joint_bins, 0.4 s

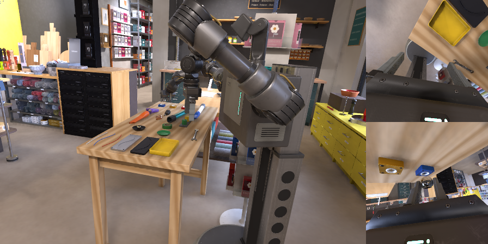R joints 5 100 -32 76 -38 -25 -37, 368 -916 918, 25 -71 -66, 94 34 -1, 31. L joints 127 -2 -89 122 -68 30 -140, 316 -21 1047, 0 0 -100, 0 -100 0, 110. Torso joints 670. Base. Camera 485 915 1304, -15 -94 -30, -99 14 5

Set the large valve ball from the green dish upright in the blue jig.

126 105 161 91 123 130 85 0 128 128 128 128 128 128 128 255 128 128 128 128
